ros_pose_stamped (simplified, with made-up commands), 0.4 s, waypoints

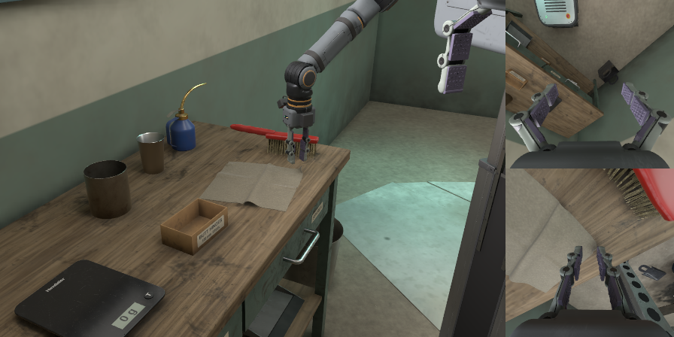R 255 -430 53, -1 0 -100, -99 -14 1, 26. L 402 337 455, 0 0 -100, 0 100 0, 106. Camera 742 658 599, -28 -85 -44, -95 31 0
right_pose: {position: {x: 0.2551, y: -0.4297, z: 0.0534}, orientation: {x: 0.757, y: -0.654, z: -0.001, w: 0.002}}
right_gripper: {position: 0.0262}
left_pose: {position: {x: 0.4018, y: 0.3368, z: 0.4555}, orientation: {x: -0.001, y: -1.000, z: 0.000, w: 0.001}}
left_gripper: {position: 0.1060}

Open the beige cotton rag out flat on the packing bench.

right_pose: {position: {x: 0.2574, y: -0.4271, z: 0.0535}, orientation: {x: 0.759, y: -0.651, z: -0.002, w: 0.002}}
right_gripper: {position: 0.0232}
left_pose: {position: {x: 0.4016, y: 0.3370, z: 0.4555}, orientation: {x: -0.001, y: -1.000, z: 0.000, w: 0.001}}
